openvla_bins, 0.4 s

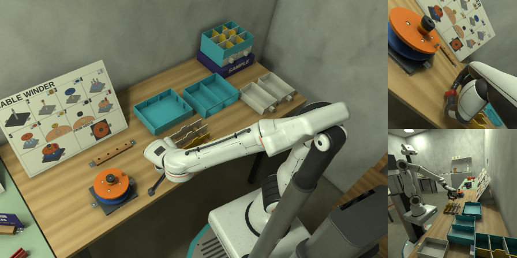R -117 147 1302, 12 43 90, -66 -64 40, 4, tips 25 46 154, 26 82 156, 9 61 92, -14 58 82, -30 58 74. Base. Camera 1913, 7 -64 -77

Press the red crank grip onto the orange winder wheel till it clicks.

90 117 86 129 99 94 0 128 128 128 128 128 128 128 130 126 127 130 126 128 129 127 128 128 128
